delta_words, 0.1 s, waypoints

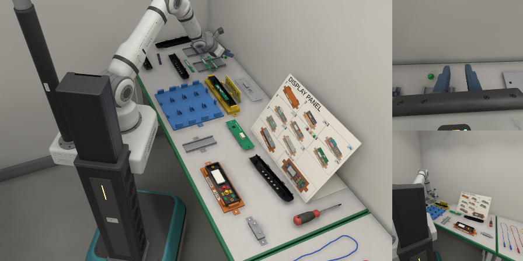R 174 1039 1614, 72 59 37, 45 2 -89, 28. Base. Camera 1127, 0 70 71, 100 0 0

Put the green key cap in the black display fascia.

R left 45 down 24 away 62 tipnear 1 ccw 8 tipright 1 B500500500
